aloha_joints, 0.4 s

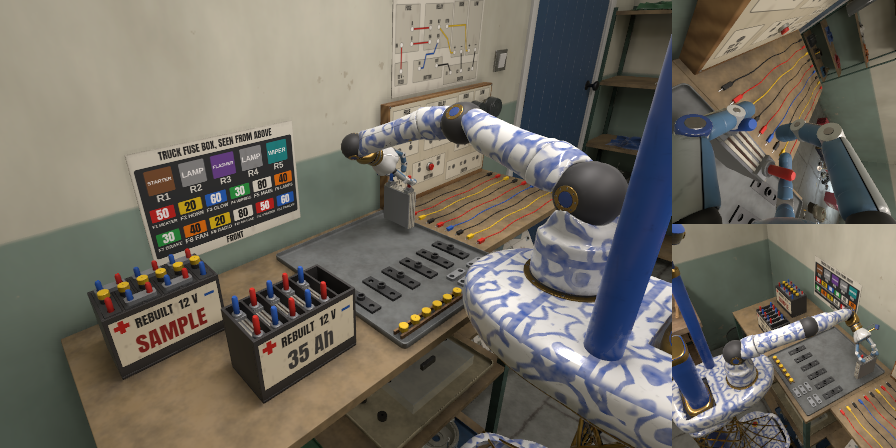R joints 19 76 46 51 76 -93 -2, 690 -225 206, 2 -87 -50, -86 -27 44, 51, tips 0 -45 146, -2 -1 134, -45 28 145. Torso joints 593. Base. Camera -193 747 666, 71 -55 -45, -63 -78 -4
[0.323, 1.322, 0.799, 0.899, 1.320, -1.628, -0.040, 0.36, 0.000, -0.045, 0.146, -0.002, -0.001, 0.134, -0.045, 0.028, 0.145, 0.593, 0.000, 0.000, 0.000]

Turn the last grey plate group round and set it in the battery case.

[0.334, 1.305, 0.812, 0.917, 1.331, -1.627, -0.046, 0.25, 0.000, -0.021, 0.140, -0.002, -0.001, 0.134, -0.019, 0.002, 0.139, 0.593, 0.000, 0.000, 0.000]
